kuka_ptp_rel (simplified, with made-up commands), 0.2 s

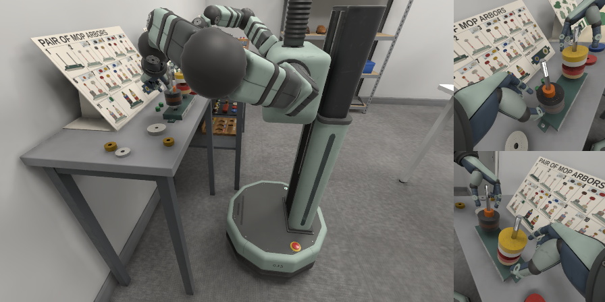R joints 133 54 69 118 42 -18 -25, 450 -89 936, -20 46 -87, 91 42 1, 44, tips 12 0 104, 13 77 105, 6 37 56, -8 35 50. L joints 127 55 75 117 47 -17 -28, 457 99 925, -20 -45 -87, -91 41 0, 23, tips 13 -13 104, 12 -61 105, 6 -36 56, -8 -35 50. Torso joints 544. Base. Camera 177 740 1150, 9 -81 -57, -99 -11 0

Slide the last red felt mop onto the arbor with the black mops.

R: PTP_REL {A1 -0.01, A2 5.02, A3 -2.35, A4 0.99, A5 0.43, A6 -0.79, A7 -4.81}
R: GRIP(55.6)
R: SET_thumb({thumb_x 0.4, thumb_y -3.9, thumb_z 0.3})
R: SET_index({index_x -0.1, index_y 4.3, index_z 0.7})
R: SET_middle({middle_x 0.0, middle_y -0.5, middle_z 2.6})
R: SET_ring({ring_x 0.0, ring_y -0.9, ring_z 2.8})
L: PTP_REL {A1 -0.40, A2 5.33, A3 -2.94, A4 -1.61, A5 0.13, A6 -2.38, A7 -7.27}
L: GRIP(37.0)
L: SET_thumb({thumb_x -0.1, thumb_y 6.1, thumb_z 0.4})
L: SET_index({index_x 0.4, index_y -6.6, index_z 0.3})
L: SET_middle({middle_x -0.5, middle_y 0.4, middle_z 2.6})
L: SET_ring({ring_x 0.0, ring_y -0.1, ring_z 1.8})
